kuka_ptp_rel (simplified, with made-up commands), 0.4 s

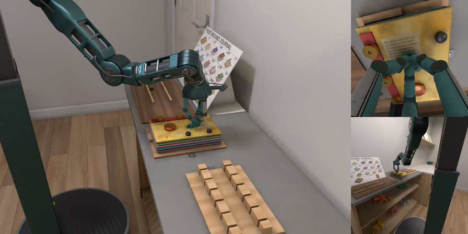R joints 51 38 73 41 -102 108, 452 -342 81, 1 -1 -100, -83 -55 0, 0, tips 0 -6 152, 5 3 152, -5 3 152. Torso joints 665. Base. Camera -73 -1148 630, 42 76 -49, 88 -48 0

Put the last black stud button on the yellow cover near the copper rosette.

PTP_REL {A1 0.09, A2 0.31, A3 3.45, A4 0.56, A5 -2.77, A6 2.34}
GRIP(18.7)
SET_thumb({thumb_x 0.0, thumb_y -42.2, thumb_z 20.8})
SET_index({index_x 44.0, index_y 25.3, index_z 31.7})
SET_middle({middle_x -44.3, middle_y 25.9, middle_z 32.8})
